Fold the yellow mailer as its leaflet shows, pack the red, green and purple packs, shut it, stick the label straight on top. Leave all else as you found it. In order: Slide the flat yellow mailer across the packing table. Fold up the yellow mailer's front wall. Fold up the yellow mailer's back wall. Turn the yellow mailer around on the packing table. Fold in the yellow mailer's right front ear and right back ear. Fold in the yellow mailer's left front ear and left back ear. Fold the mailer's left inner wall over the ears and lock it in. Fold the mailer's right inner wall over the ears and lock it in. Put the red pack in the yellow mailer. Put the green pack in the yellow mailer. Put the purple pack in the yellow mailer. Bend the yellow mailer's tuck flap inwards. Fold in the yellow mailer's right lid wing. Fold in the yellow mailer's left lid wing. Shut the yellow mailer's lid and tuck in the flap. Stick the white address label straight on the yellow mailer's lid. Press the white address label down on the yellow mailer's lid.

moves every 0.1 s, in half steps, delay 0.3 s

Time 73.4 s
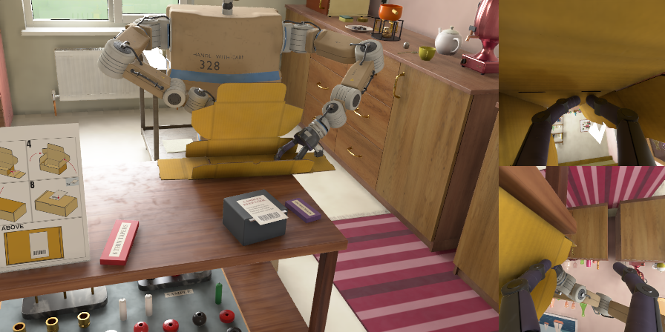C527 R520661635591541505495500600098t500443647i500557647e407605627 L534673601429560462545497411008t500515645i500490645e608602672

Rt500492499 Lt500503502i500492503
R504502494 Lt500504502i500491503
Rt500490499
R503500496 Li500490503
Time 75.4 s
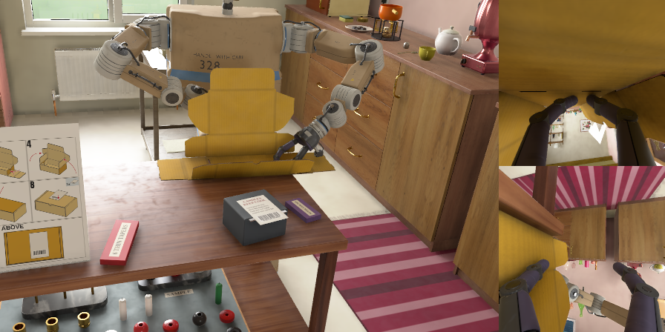C527 R516661643591541504495500600100t500441646i500557647e403606628 L534673601429560462545498411012t500515646i500486646e608602672

R496502509
R496504509
R496506509 Li500485504
R494506510
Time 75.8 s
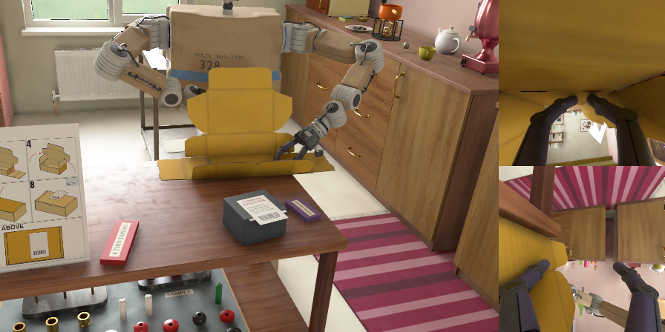C527 R515662645591541504495500600100t500441646i500557647e403608628 L534673601429560463545498411012t500516646i500487646e608602672

R496504509 Li500484505
hold
Li500483505
hold
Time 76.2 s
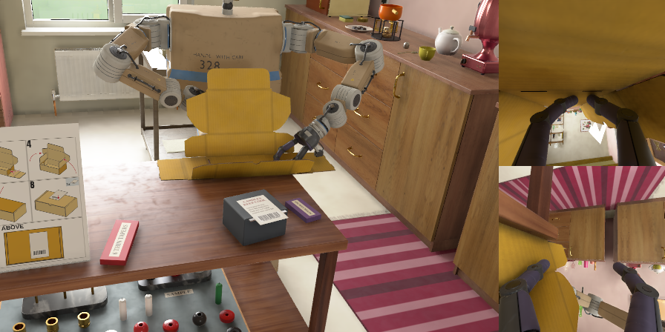C527 R514663647591541504495500600100t500441646i500557647e402609628 L534673601429560463545498411012t500516646i500487646e608602672

R495498503 L498518510t500511502i500477504
R471496513 L496494513t500515502i500472503
R444494522 L492464515504500495500t500516502i500471503
R430494516e424506523 L488436506494508492500t500508500i500477501
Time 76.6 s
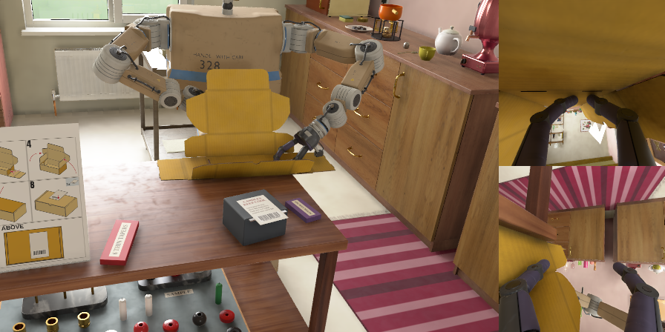C527 R514664647591541504495500600100t500441646i500557647e402610628 L534673601429560463545498411012t500516646i500487646e608602672

R427494506500502500500e416502530 L489422492484520486500t500497499i500504499
R423496490500508500500 L490424476471536474500t500493499i500515498
R422496479502516499500e408508549 L492430463459548465500t500494499i500517498
R418498472502522499500e406514562 L491448464457552464500
